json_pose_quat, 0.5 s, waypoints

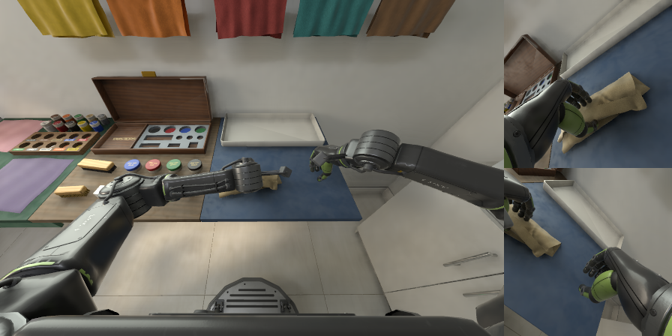R 450 -214 905, 0 0 -100, 98 19 0, 24, tips 15 27 124, 21 67 125, 4 66 125, -13 67 122, -28 68 109. L 476 10 835, 12 1 -99, -98 -13 -12, 38, tips 15 -20 124, 21 -73 126, 4 -73 126, -12 -74 122, -28 -76 109. Base. Head 0 49. Camera 101 -1 1329, 66 0 -75, 0 -100 0
{"right": {"position": [0.450, -0.214, 0.905], "rotation": [0.001, 0.638, 0.770, 0.000], "gripper": 0.024, "thumb": [0.015, 0.027, 0.124], "index": [0.021, 0.067, 0.125], "middle": [0.004, 0.066, 0.125], "ring": [-0.013, 0.067, 0.122], "little": [-0.028, 0.068, 0.109]}, "left": {"position": [0.476, 0.010, 0.835], "rotation": [0.043, -0.752, 0.657, -0.043], "gripper": 0.038, "thumb": [0.015, -0.020, 0.124], "index": [0.021, -0.073, 0.126], "middle": [0.004, -0.073, 0.126], "ring": [-0.012, -0.074, 0.122], "little": [-0.028, -0.076, 0.109]}, "base": [0.000, 0.000, 0.000], "head": [0.002, 0.850]}

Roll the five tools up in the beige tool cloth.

{"right": {"thumb": [0.015, 0.028, 0.124], "middle": [0.004, 0.067, 0.125], "little": [-0.027, 0.068, 0.109]}, "left": {"position": [0.474, 0.010, 0.830], "gripper": 0.031, "thumb": [0.015, -0.025, 0.124], "index": [0.021, -0.068, 0.125], "middle": [0.004, -0.067, 0.126], "ring": [-0.012, -0.069, 0.122], "little": [-0.028, -0.071, 0.109]}}
